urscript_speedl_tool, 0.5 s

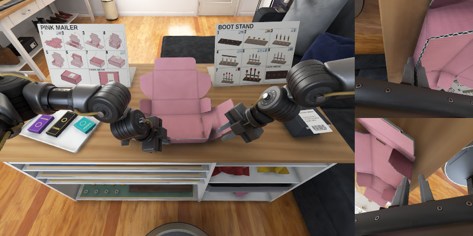R 158 478 329, -46 87 17, 58 44 -68, 21. L -40 528 333, 43 85 30, -2 -33 95, 3. Base. Head 0 50. Camera 579, 0 77 64, 100 0 0

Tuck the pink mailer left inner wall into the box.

speedl(in_tool([0.082, -0.163, 0.004, -0.56, 0.43, 0.94]), a=5) # right
rq_move(51) # right
speedl(in_tool([0.000, 0.000, 0.000, 0.00, 0.00, 0.00]), a=5) # left
rq_move(255) # left
set_base([0.000, 0.000, 0.000])
set_head([0.00, 0.00])
